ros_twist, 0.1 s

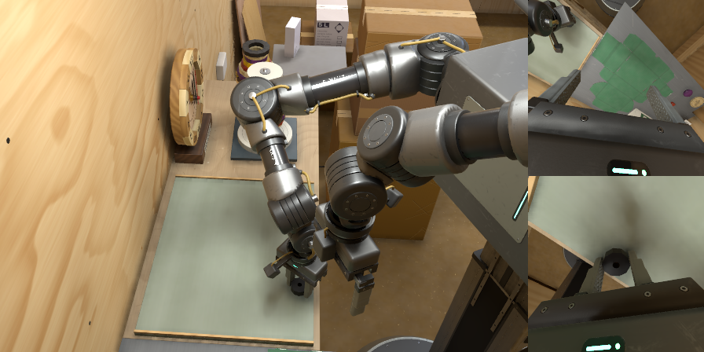R 402 -161 31, 0 0 -100, 47 -89 0, 40. L 454 60 396, 0 0 -100, 0 100 0, 110. Base. Camera 741 461 1091, -26 -66 -70, -93 37 0

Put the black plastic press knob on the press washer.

right_twist: {linear: {x: -0.004, y: 0.001, z: 0.044}, angular: {x: 0.00, y: 0.00, z: 0.00}}
right_gripper: {position: 0.021}
left_twist: {linear: {x: 0.000, y: 0.000, z: 0.000}, angular: {x: 0.00, y: 0.00, z: 0.00}}
left_gripper: {position: 0.110}
cmd_vel: {linear: {x: 0.000, y: 0.000}, angular: {z: 0.00}}
